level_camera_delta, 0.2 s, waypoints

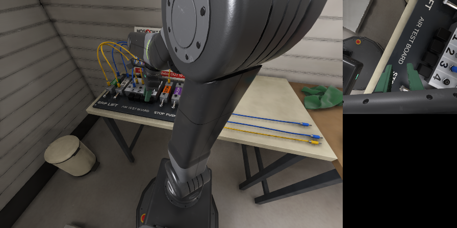R -116 389 461, -31 95 -4, -30 -6 95, 26. Base. Head 13 48. Camera 506, 0 74 67, 100 0 0

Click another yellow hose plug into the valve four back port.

R550504490495510512500 B500500500
